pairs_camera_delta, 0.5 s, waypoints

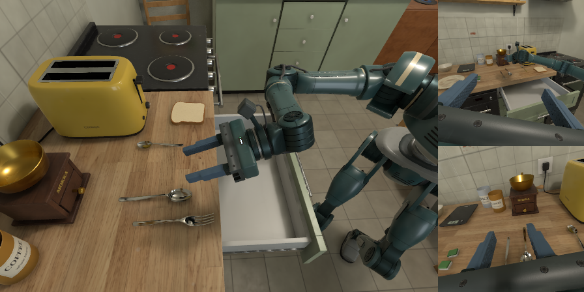R -54 35 446, -95 29 11, -18 -79 58, 53. L 514 77 272, -96 -17 23, 28 -56 78, 110. Camera 697, 2 -63 -78

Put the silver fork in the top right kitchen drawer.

R: position x=-33 y=+74 z=+28 rotation rx=+3.7 ry=+23.0 rz=-3.9 grip=-9 | L: position x=+0 y=+0 z=+0
